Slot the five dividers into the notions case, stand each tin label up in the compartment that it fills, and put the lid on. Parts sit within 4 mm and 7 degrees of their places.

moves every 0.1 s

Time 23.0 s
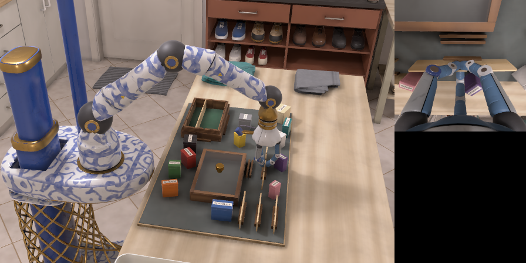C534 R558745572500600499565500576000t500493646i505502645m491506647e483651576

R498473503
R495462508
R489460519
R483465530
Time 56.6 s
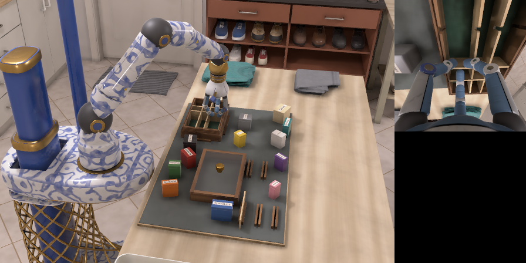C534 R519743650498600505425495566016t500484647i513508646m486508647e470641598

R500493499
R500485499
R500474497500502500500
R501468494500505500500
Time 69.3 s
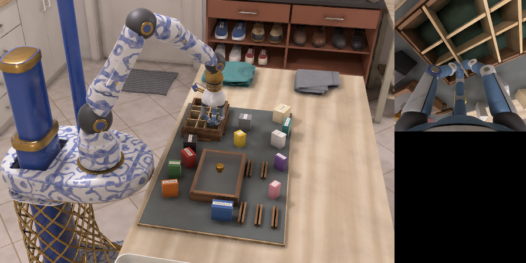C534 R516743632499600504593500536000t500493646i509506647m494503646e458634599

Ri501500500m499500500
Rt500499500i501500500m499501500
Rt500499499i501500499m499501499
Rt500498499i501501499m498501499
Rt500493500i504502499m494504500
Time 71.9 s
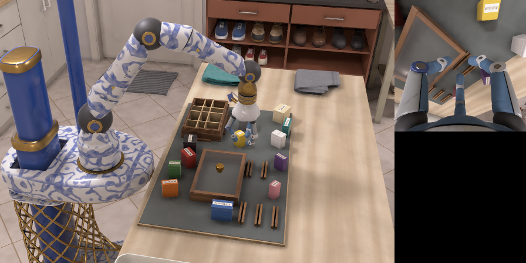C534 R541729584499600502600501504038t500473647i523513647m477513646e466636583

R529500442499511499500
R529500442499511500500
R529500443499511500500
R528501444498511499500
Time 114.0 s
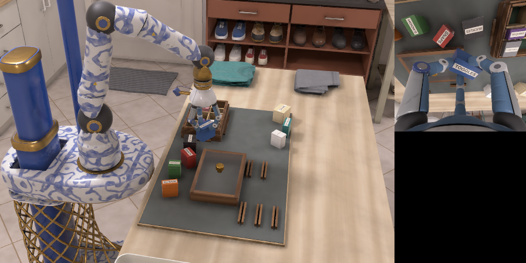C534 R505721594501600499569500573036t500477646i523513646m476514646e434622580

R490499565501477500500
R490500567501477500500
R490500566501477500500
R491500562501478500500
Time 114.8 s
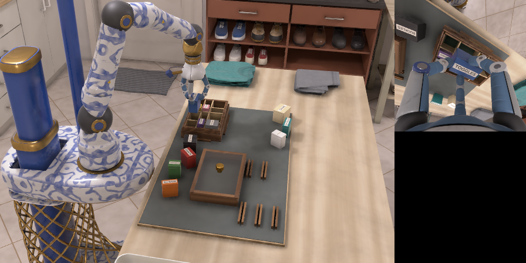C534 R497722641501600499518500598036t500477646i523513646m476514646e443626591

R500510506
R500506501i486496495m515497495
R500502500501500500500t500504499i486497495m514497495
hold
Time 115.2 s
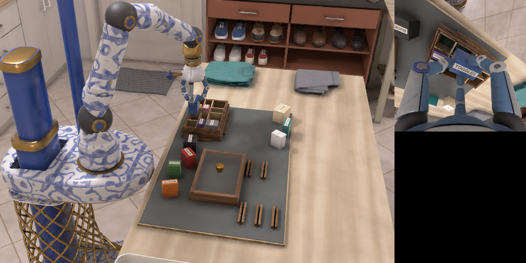C534 R497725642501600500516500599036t500476645i523513646m476514646e445626592

hold
hold
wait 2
R501502499501501501500
R501505498i485497495
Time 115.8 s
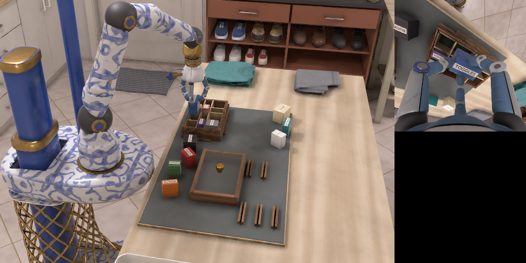C534 R498725642501600501516499599036t500476646i523513646m476514646e445626591

R501509498501501501500t500503499
R500512499
R499517500m514497495
R499520500i485497494
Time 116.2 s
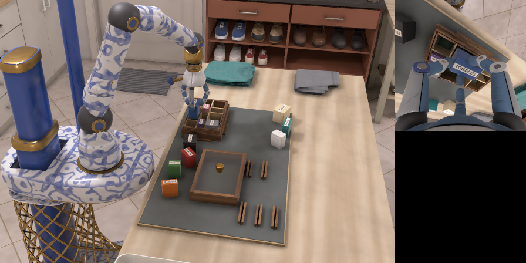C534 R498731642500600502517498598036t500476646i523513647m476514646e447627592

R500520500
R500519500
R500515500
R500511499t500502499i489497496m511498496
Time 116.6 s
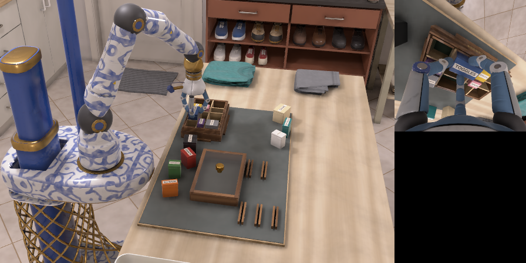C534 R498739642500600502517498598036t500476646i523513646m476514646e451629594

R500506499t500501500i496499499m504499499
Rt500499500i501500500m499500500
R500500500t500499500i501501500m499501500
R500500500t500498500i501501500m499501500
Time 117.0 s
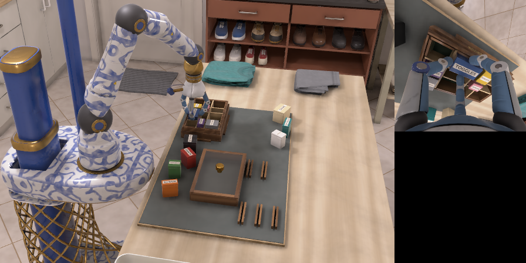C534 R498740642500600502517498598040t500475646i525514647m474515646e452630595

Rt500497500i501501500m499501500
Rt500498500m499501500
hold
Rt500498500
Rm501499500
Rt500498500
R500499500t500498501
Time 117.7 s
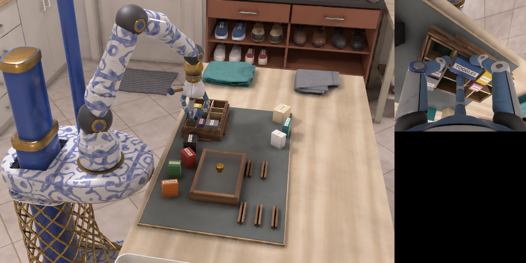C534 R498740642500600502517498598044t500471646i526515647m474515646e452630595

R500494500i501501500m500500501
R500487500
R499480498
R499477495
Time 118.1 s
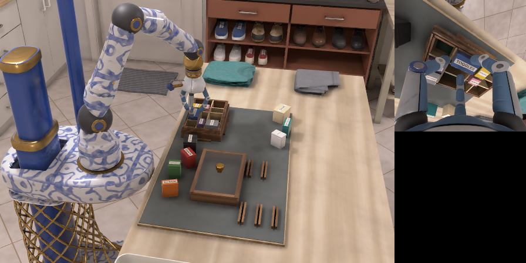C534 R497734641500600502517498598045t500469647i527516647m474515647e449628593

R498483486
R495492475
R493498461
R491499450
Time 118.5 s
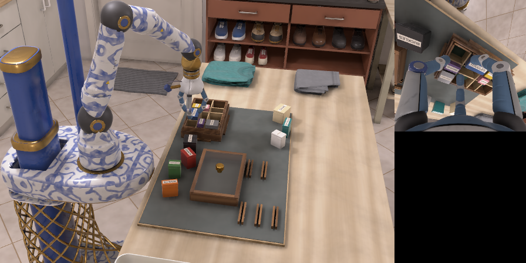C534 R495731629500600502517498598045t500469647i527516647m474515647e442625588

R489499442
R489500440
R490500446499500500500
R491500456
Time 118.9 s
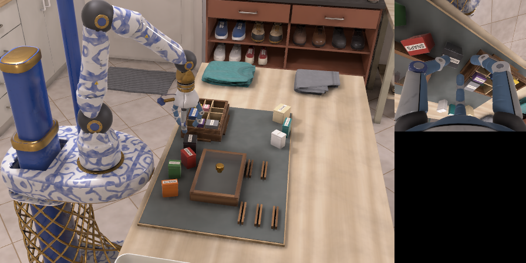C534 R492731608500600503517497598045t500469647i527516647m474515647e430622581

R494499469
R496500480
R499500491
R500500497
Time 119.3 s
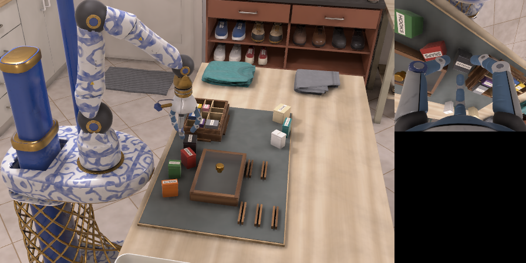C534 R490731598500600502517498598045t500469647i527516647m474515647e426621579

hold
hold
B500501500
B500506500
B500512500
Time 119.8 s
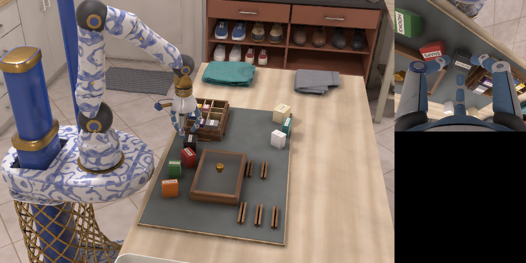C534 R490731600500600502517498598045t500469647i527516647m474515647e426621580

B499519500
B499525500
B499531500
B499536501
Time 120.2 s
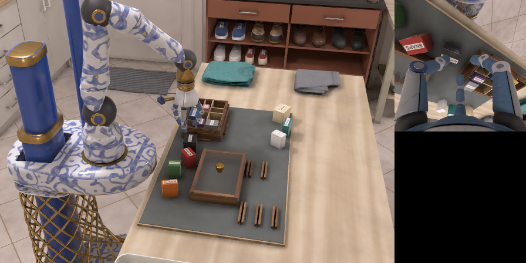C534 R491731609500600502517498598045t500469647i527516647m474515647e428621590

B499541501
B499544501
B499548500
B498550500
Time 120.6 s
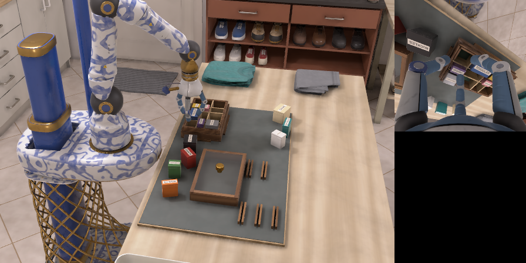C534 R495731630500600502517498599045t500469647i527516647m474515647e431621608

B498552500
B499552501
B499552501
B499551501
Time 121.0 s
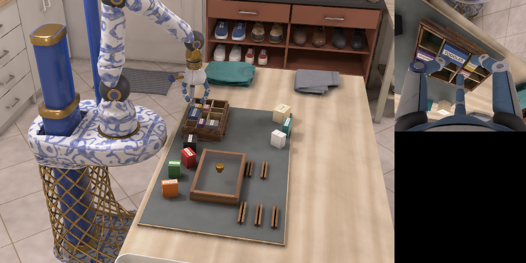C534 R498731652500600502517498599045t500469647i527516647m474515647e434621630

B498549500
B498548500
B499545500
B499541501
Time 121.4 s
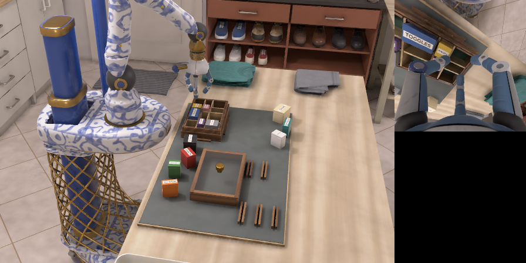C534 R501731669500600502517498599045t500469647i527516647m474515647e437621650

B499534501
B499530500
B499524500
B500518500
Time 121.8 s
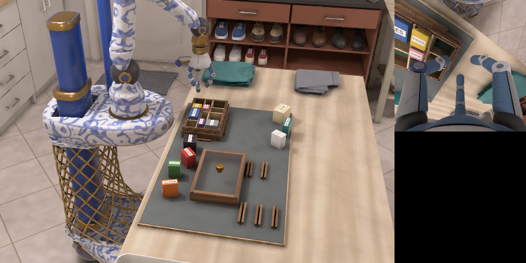C534 R503731682500600502517498599045t500469647i527516647m474515647e439621663

B500511500
B500505500
hold
hold
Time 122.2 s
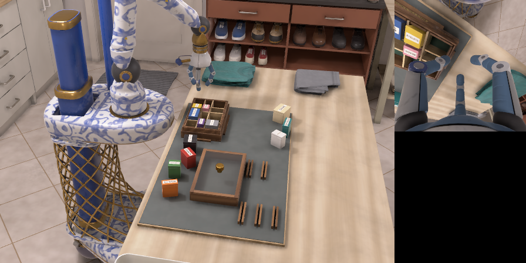C534 R503731685500600502517498599045t500469647i527516647m474515647e440621666

hold
hold
R499496494t500499500i501500500m499501500
R499493486500501500500t500497500i502501500m497501500
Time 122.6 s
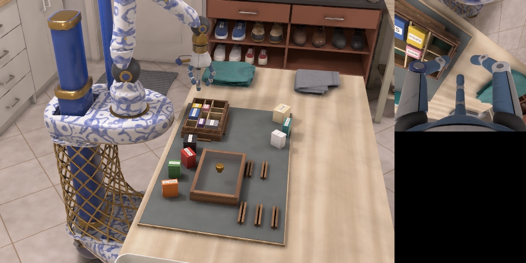C534 R503730683500600502517498599046t500469647i527516647m473516647e439621665

R498495474500503500500
R497498463499504500500
R495500449499505500500
R494500439499506500500
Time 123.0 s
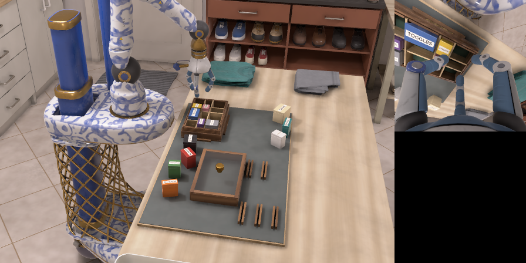C534 R502729666500600502523498597051t500466647i529517647m471516647e435621664

R493500434499507501500
R492500432499507501500
R491500431499506500500
R489500431498506500500
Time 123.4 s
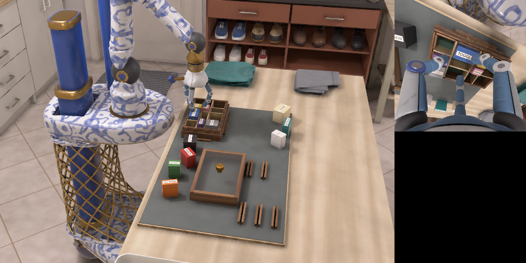C534 R499729642500600503531497595051t500466647i529517647m471516647e436621661

R488500431498507500500
R487500432498507501500
R486500432498506501500
R485500433498506501500
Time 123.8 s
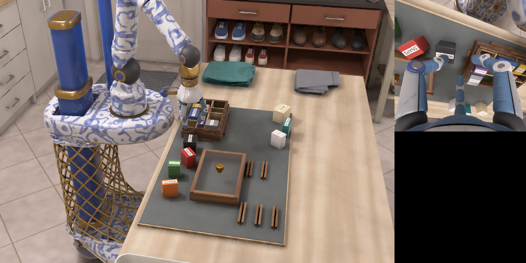C534 R493729610500600502541498591051t500466647i529517647m471516647e443622656

R484500435498507500500
R484500437498507500500
R484500438498506500500
R484500441498506501500
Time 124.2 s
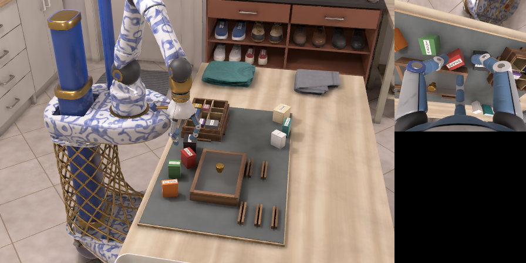C534 R487729584500600501549499587051t500466647i529517647m471516647e453625647

R486501447498506501500
R489503458499505500500
R493509471
R495514483499502500500
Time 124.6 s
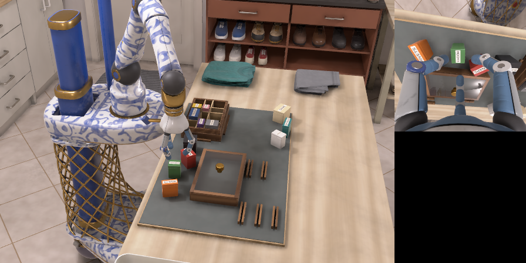C534 R483732568500600501554500584051t500466647i529517647m471516647e459630636

R498515493
R500511498
R501506500
hold
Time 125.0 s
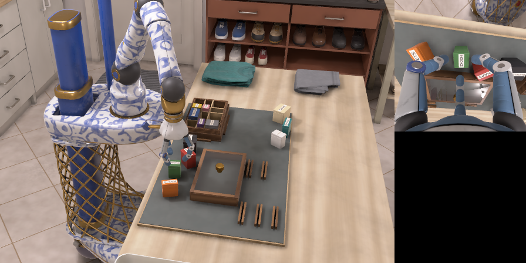C534 R482736567500600500555500583051t500466647i529517647m471516647e461632633

hold
R500500500
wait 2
R500502501500499500500
R499505502
R499509502
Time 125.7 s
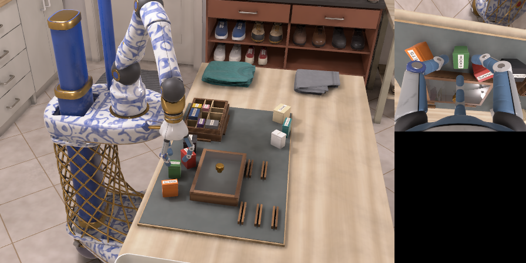C534 R482736567500600500554501584051t500466647i529517647m471516647e461632633

R500510501
R500510500
R500508500t500504500i497498500m504498500
R500506500t500506500i495497500m506497500
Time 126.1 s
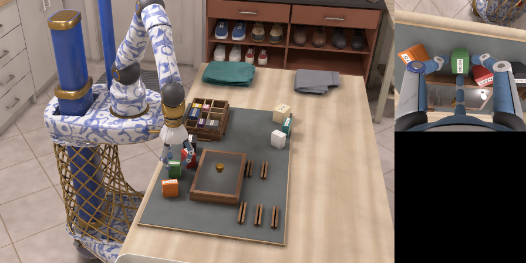C534 R482741567500600500554500584049t500467647i528516647m471516647e462633632

R500503500t500506500
Rt500506500i495497500m506497500
Rt500501499i499500499m506497499
Rt500504498i496497498m505497498
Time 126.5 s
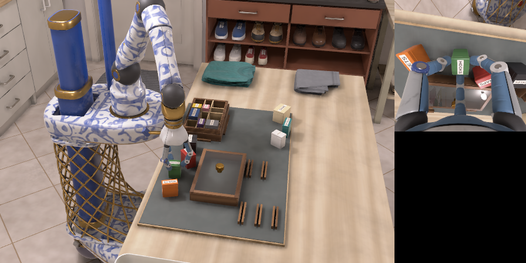C534 R482742567500600500554500584040t500472647i525515647m477513648e463633631

Rt500507497i491494496m509495496
Rt500511496i486491494m511494494
Rt500511496
Rm510494496
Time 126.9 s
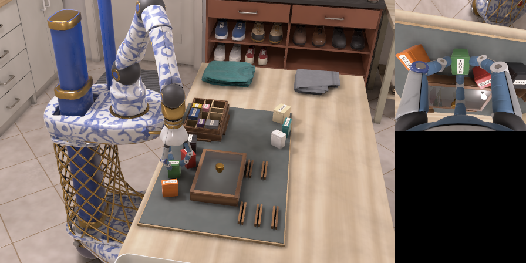C534 R482742567500600500554500584036t500473646i523514646m480512646e463633631

hold
Ri488491495
Rm509495496
R500499500
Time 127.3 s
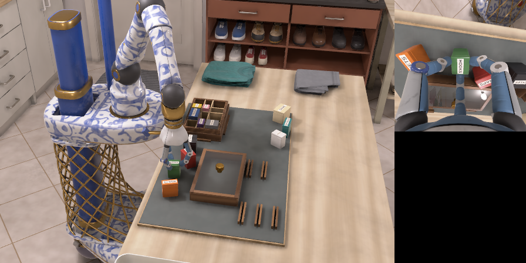C534 R482742567500600500554500584036t500473646i523514646m480512646e463633631

R500493500
R500485500
R501471503500502499500i489490495
R502460508501505500500
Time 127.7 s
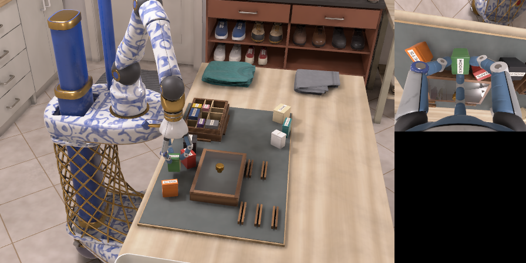C534 R483733568500600500556500583036t500473646i523514646m480512646e460631634

R503459516501512500500
R505466524501519500500
R507478533501525500500
R509490539501529500500
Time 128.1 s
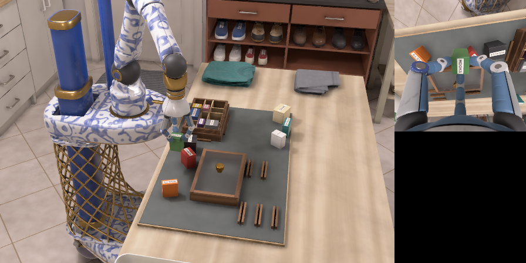C534 R485721579500600500578500563036t500473646i524514646m480512646e453626644

R509497542501532501500i489489495
R509499543502533501500
R510500543502533500500
R509500543502533500500
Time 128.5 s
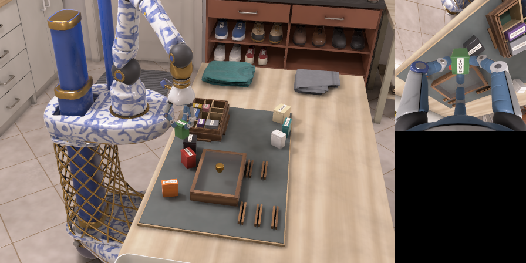C534 R488721597500600501598500520036t500473646i524513646m480512646e445623653

R509500543502533500500m507495497
R509500543502533501500
R510499542501533501500
R510499542501533501500
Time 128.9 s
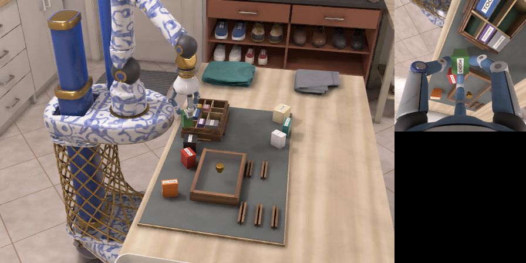C534 R492721615500600502596501473036t500473646i524513646m480512646e436621658

R509499541502531500500
R507501536502528500500
R506504528502522501500
R505507520501516501500
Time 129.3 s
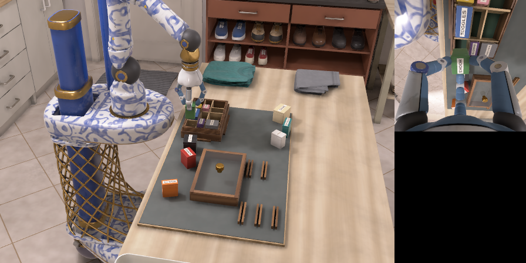C534 R495722629500600504580503440036t500473646i524513646m480512646e432621661

R503510511501509500500i488489494m506495498
R500510504
R499506501
R500502500
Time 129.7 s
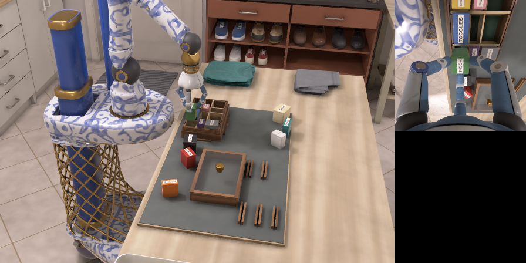C534 R495725631500600504577503436036t500473646i524513646m480511646e433621661

hold
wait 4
R500502499499501501500t501511496m505496497
R500506499
R500509500
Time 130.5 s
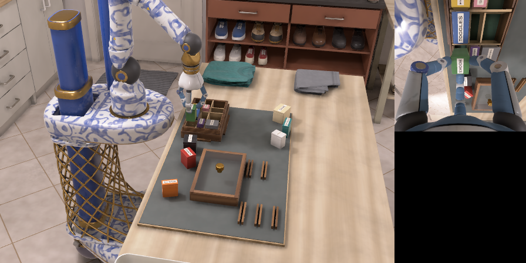C534 R495726631499600503576503435036t500473646i524513646m480511646e434621660

R500512500
R500517500
R500520500
R500519499
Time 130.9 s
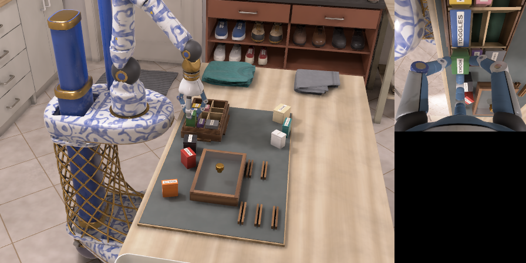C534 R495733631499600503576503435036t500473646i524513646m480512646e439621659

R499515500t501508498i491491496m503497499
R500509500t500503499i497497499m501499500
R500504500t500499500i501500500m499500500
Ri501501500m499501500
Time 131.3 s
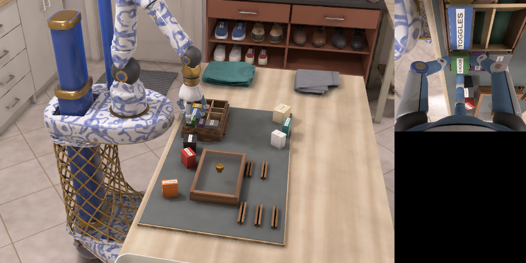C534 R495738631499600503576503435038t500472647i524514646m479512646e442622658

Rt500499500i502501500m499501500
Rt500499500i502501500m498501500
hold
Rt500499499i502501500
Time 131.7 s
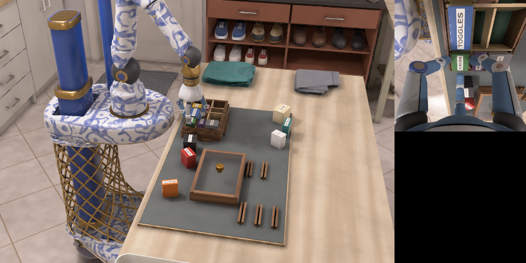C534 R495738631499600503576503435041t500470647i526514646m477513646e442622658

Rt500500499
hold
hold
R500493500i502501501
R502486500t500497501i505502501m497502500
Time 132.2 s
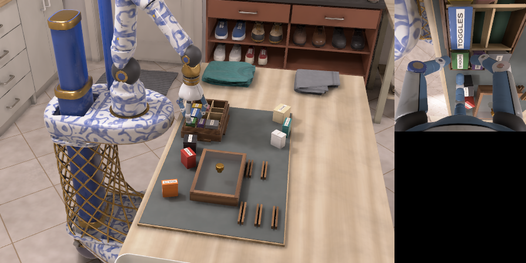C534 R495736631499600503576503435043t500470646i527515646m477513646e441622659

R507481502499499500500t500491500i508505500m490506500
R515480505499497500500t500491500i506504500m490506500
R528486509500495500500t500494500
R540494512500492500500
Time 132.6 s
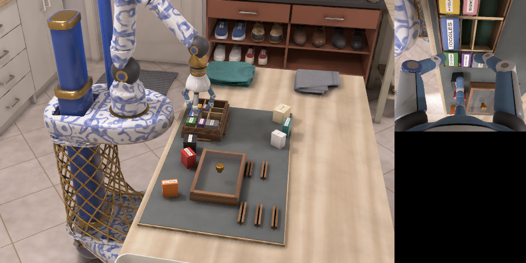C534 R503729633499600502579502439061t500461646i534519647m467519646e441622659

R552499515500490500500m498501500
R560500518500489499500
R562501519500488499500
R563501519499487499500
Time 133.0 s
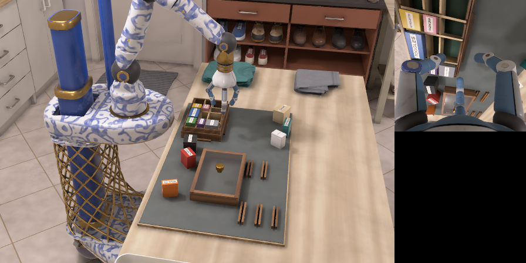C534 R528729641498600502589502454063t500461646i534519647m466519646e459625659

R563500519499488499500
R563500519500488498500e545522505
R564501519500487498500
R563501519500488499500
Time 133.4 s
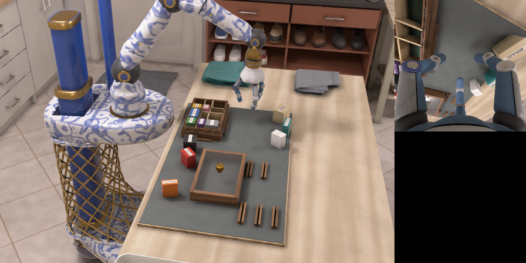C534 R554729649498600501595502470063t500461646i534519647m466519646e479635661

R563501518499488499500
R562501518499488498500
R554501516500489498500
R544502513500491499500
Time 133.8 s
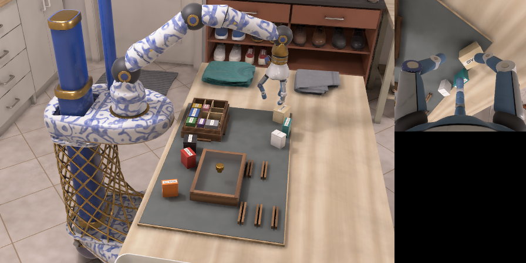C534 R578729657499600500599501486063t500461646i534519647m466519646e498651662

R530508508500494499500
R519515505
R509515501500499499500
R503511500500499499500
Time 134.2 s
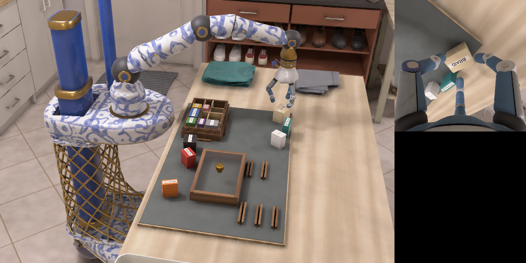C534 R585734659499600500599501490063t500461646i534519647m466519646e505663663

R500506500
hold
hold
R500500499
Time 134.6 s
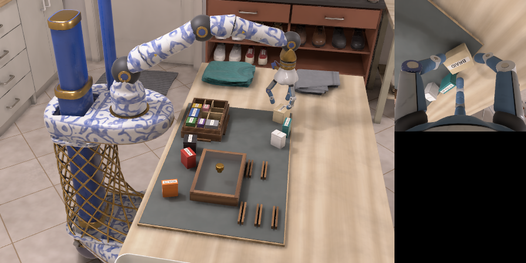C534 R585736659499600500600501491063t500461646i534519647m466519646e505662663

hold
hold
hold
R500500498
R501501496
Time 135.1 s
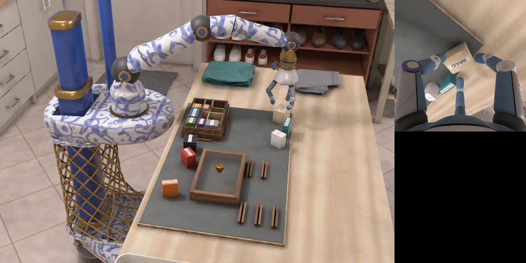C534 R585736658499600500600501491063t500461646i534519647m466519646e505662663

R500507496500501500500
R500513498
R500513499
R500509500t500502500i498499500m502499500
